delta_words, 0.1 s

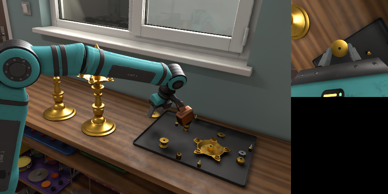R 74 532 972, -26 92 31, 76 0 65, 51. Base. Camera 622, 2 42 91, 100 -6 0

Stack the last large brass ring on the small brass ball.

R left 31 up 63 away 19 cw 3 close 10 B500500500
